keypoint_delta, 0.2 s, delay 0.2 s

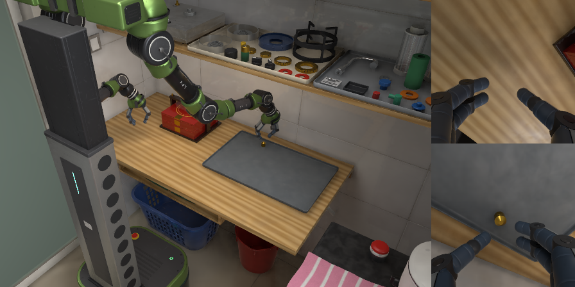R 235 1112 1594, -16 98 12, -98 -14 -16, 32, tips 0 -25 145, 12 24 146, -12 24 146. L -397 1089 1691, 0 100 0, 99 0 12, 38, tips 0 28 146, 12 -27 146, -12 -27 147. Base. Camera 1183, 0 59 81, 100 1 0

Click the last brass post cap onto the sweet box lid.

R500545499506501500496500500t500500500i500500500m500500500 L500500500496501500505501501t500501500i500500500m500500500 B500500500
